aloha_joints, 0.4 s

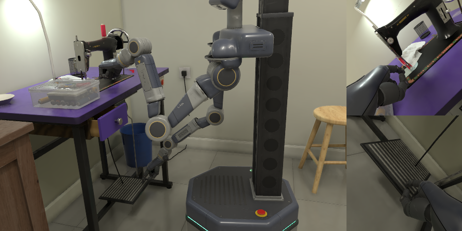R joints 19 10 -17 42 21 -20 -25, 452 -220 162, -8 -1 -100, 99 11 -8, 0, tips 33 78 95, 29 119 117, 5 40 64, -10 38 58, -22 38 54. L joints 12 56 -16 110 29 -102 5, 537 113 798, 33 -13 -93, -85 38 -36, 0, tips 33 -78 95, 29 -110 122, 5 -40 64, -10 -37 59, -22 -37 54. Torso joints 227. Base. Camera 107 1309 1067, 14 -94 -32, -99 -13 -5
[0.204, 0.981, -0.288, 1.914, 0.512, -1.782, 0.082, 0.00, 0.033, -0.078, 0.095, 0.029, -0.110, 0.122, 0.005, -0.040, 0.064, -0.010, -0.037, 0.059, -0.022, -0.037, 0.054, 0.331, 0.177, -0.292, 0.728, 0.368, -0.356, -0.444, 0.00, 0.033, 0.078, 0.095, 0.029, 0.119, 0.117, 0.005, 0.040, 0.064, -0.010, 0.038, 0.058, -0.022, 0.038, 0.054, 0.227, 0.000, 0.000, 0.000]

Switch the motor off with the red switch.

[0.204, 0.981, -0.288, 1.916, 0.512, -1.783, 0.083, 0.00, 0.033, -0.078, 0.095, 0.028, -0.110, 0.121, 0.005, -0.040, 0.064, -0.010, -0.037, 0.059, -0.022, -0.037, 0.055, 0.330, 0.164, -0.276, 0.790, 0.296, -0.428, -0.386, 0.00, 0.033, 0.078, 0.094, 0.029, 0.110, 0.121, 0.005, 0.040, 0.064, -0.010, 0.038, 0.058, -0.022, 0.038, 0.054, 0.227, 0.000, 0.000, 0.000]
